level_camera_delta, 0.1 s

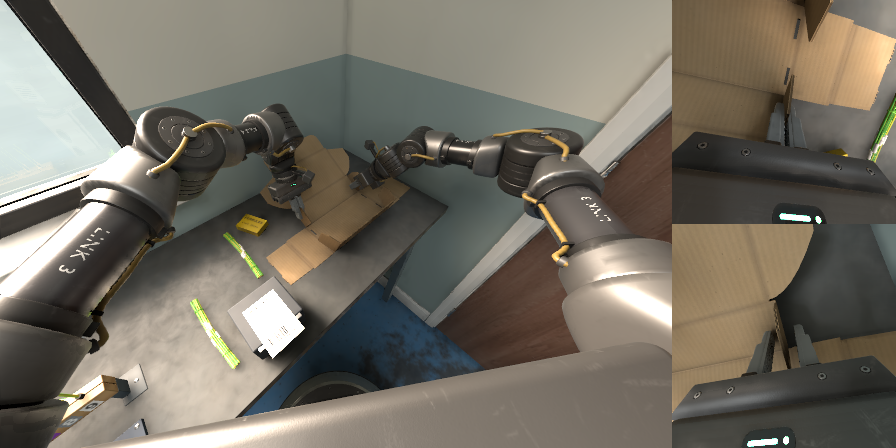R 74 521 638, -44 77 46, 73 0 69, 29. L -108 505 472, 21 95 -22, -72 0 -70, 3. Base. Head -9 49. Camera 554, 0 76 65, 100 0 0

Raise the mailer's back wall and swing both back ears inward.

R500500500501500501502 L500502500501500502497 B500500500
